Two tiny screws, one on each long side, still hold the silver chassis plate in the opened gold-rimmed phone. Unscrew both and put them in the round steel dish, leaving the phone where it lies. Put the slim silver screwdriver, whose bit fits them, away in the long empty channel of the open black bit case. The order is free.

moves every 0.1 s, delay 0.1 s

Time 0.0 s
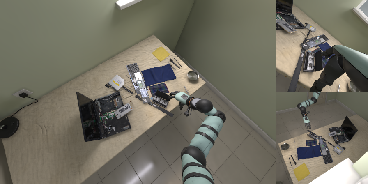C567 R569694312500600500440500580096t515488623i526605624m505606625r484606622l460602603e560637231

hold
Rm500498500
Rm500481499r501490501l500498501
Rm500456485r504458494l505476507
Rm500445462r505437467l511447495
Ri500499500m500458456r504449447l512440467
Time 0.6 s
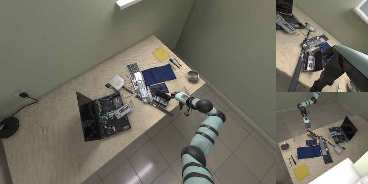C567 R569694312500600500440500580086t515488623i526605624m505573618r486577620l463587609e560637231

Rm500482469r501477457l507461453
Rr500496479l502489466
Ri500501500m500499494r500499493l499501485
Rm500500495r500500495l500501494
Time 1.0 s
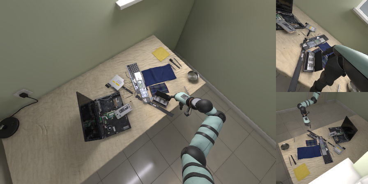C567 R569694312500600500440500580071t515488623i526604625m505544579r489540571l473537564e560637231

B502496500
B505487500
B511475500
B516464501
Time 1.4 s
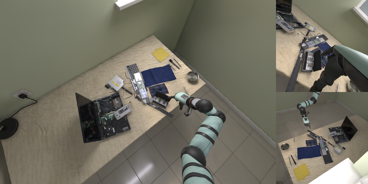C568 R569697309500600500441500581072t515488623i526605625m505544574r489540567l473537560e558640227

B520455501
B522448501
B524444501
B524444501
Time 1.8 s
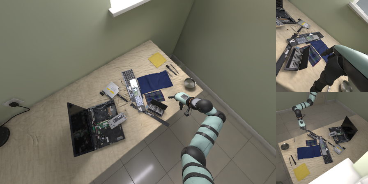C568 R570693313500600500440500580072t515488623i526605625m505544574r489540567l473537560e559636229

B523447501
B521452501
B518460501
B513470501
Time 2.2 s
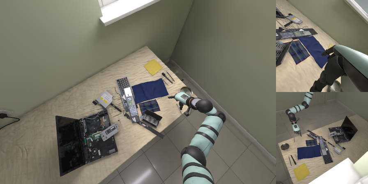C568 R571695312500600500441500581072t515488623i526605625m505544574r489540567l473537560e560638229

B508482500
B503493500
hold
hold
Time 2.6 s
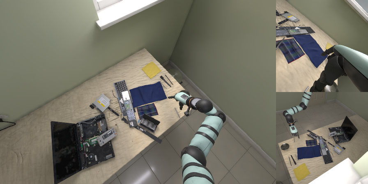C567 R566693311500600500439500580072t515488623i526605625m505544574r489540567l473537560e558636230

hold
hold
R500500500500501500500
R502501498500508501500t500503501i500496501
R505503496500516501500t500507501i499493501
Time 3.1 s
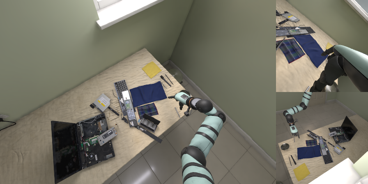C567 R566693311500600500440500580072t515488623i526605625m505544574r489540567l473537560e558636230

R507505494501525501500t500510501i499490501
R509506494501531502500t500511500i499490500
R509506493501533502500t500510498i499490497
R510505494501533501500t500511493i499490493
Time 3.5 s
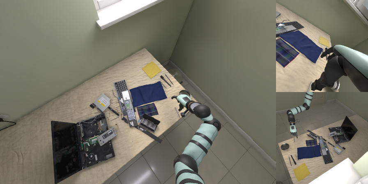C567 R569695309497600501471499596056t515498624i525594626m505544574r489540567l473537560e549642219

R508505493500532500500t500511489i499490489
R508505493500530500500t500510486i499491487
R508505494500527500500t500510490i499491491
R508504494500526499500t500510495i499491495
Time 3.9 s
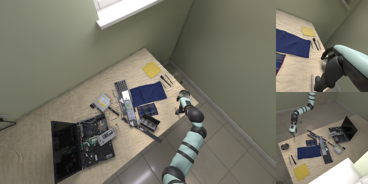C567 R573697307496600502518499598034t515513613i524579614m505544574r489540567l473537560e536646207

R508503495500526499500t500508499i499493499
R507505494499525499500t501505499i500495498m500500499r500500499l500500499
R507504495499524499500t500499500i500499500m500499500
R506505495499524499500t500501500i500497500m500500501
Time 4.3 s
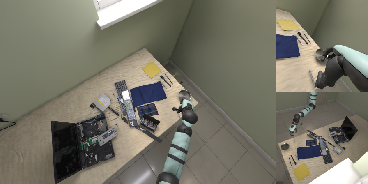C567 R577699304496600503554499584019t516523608i523570609m505544574r489540566l473537560e531647203

R507505495498526499500t500502500i500498501m500500501
R508505496498527499500i500497499m500501500
R508505496498529499500t500509497i499491496m500500497r500501498l500501498
R509506494497531499500t500501500i500500501m500500499r500500501l500500501
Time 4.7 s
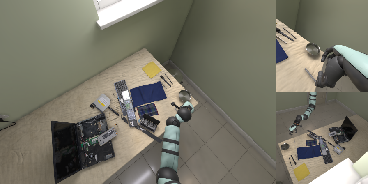C567 R580701302498600503582500557016t516524608i523568609m505544575r489540566l473537559e531646209

R507508495497530499500t500503499i500497499m500500499r500500499l500501500
R506511495497526499500t500497501i501505502m500500502r500500501l500500501
R505519497498518499500t500498501m500500501
R502527499499508499500r500500501
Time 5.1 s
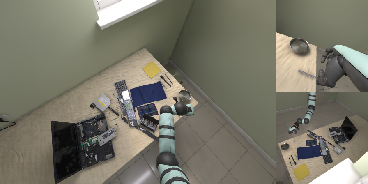C567 R583705299499600501599501517011t516528607i522564608m505544573r489540565l473538559e531643225

R500532499
R500533500
R501529501500500500500
R500523500
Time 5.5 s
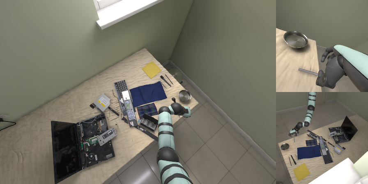C567 R584718299500600500600500510015t516526608i523568609m505544574r489540566l473538559e532642228

R499514500
hold
hold
R500500500
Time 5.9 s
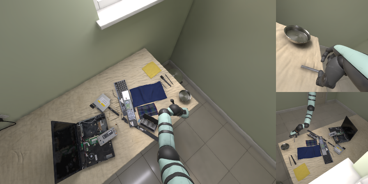C567 R584725299500600500600500509015t516526608i523568609m505544574r489540566l473538559e532641229

hold
R500503500
R500508501
R500513501
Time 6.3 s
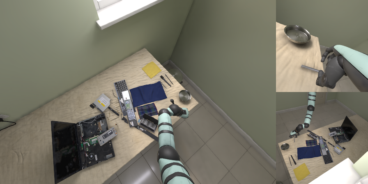C567 R584726299500600500600500510015t516526608i523568609m505544574r489540566l473538559e532641230

R500516502
R499516501
R499513501
R500510500
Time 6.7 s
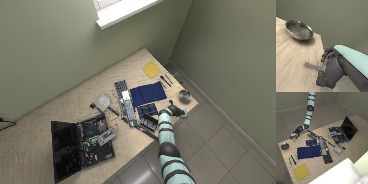C567 R583733299500600500600500510015t516526608i523568609m505544574r489540566l473538559e533640233

R501508501
R500507500
R500506500
R500503500
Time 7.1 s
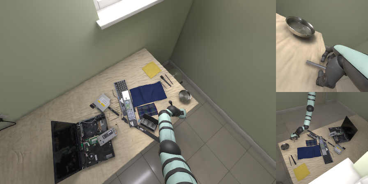C567 R583736299500600500600500510015t516526608i523568609m505544574r489540566l473538559e533639236

hold
hold
Rt500502500i500498500
Rt500505500i500495500
hold
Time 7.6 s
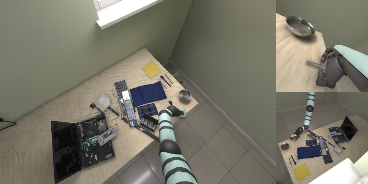C567 R583737300500600500600500509014t516527608i523567609m505544574r489540566l473538559e534638236

Ri500496500
Ri500496500
Ri500496500
R500501500t500502501i500496501
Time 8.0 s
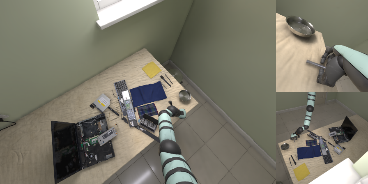C567 R583737300500600500600500510006t516531608i522561609m505544574r489540566l473538559e534638236

Rt500503501i500496501
Rt500503501i500496501
Rt500503500i500495500
Rt500503500i500495500
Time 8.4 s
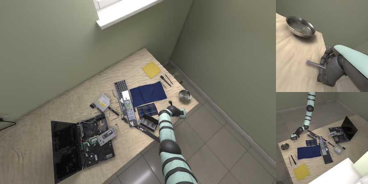C567 R583737300500600500600500510001t516534608i522556610m505544574r489540566l473538559e534638237

Rt500499500i500499500
Rt500502499i500498498m500500499r500500499l500500499
Rt500503498i500497497m500500497r500500497l500500497
Rt500505498i500496498
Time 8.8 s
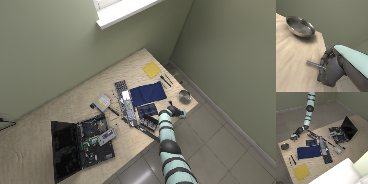C567 R583737300500600500600500510000t516534608i522554609m505544574r489540565l473538559e534638237

Rt500504499m500500497r500500497
Rm500500497r500500497l500500498
hold
Rm500500497r500500497l500500498
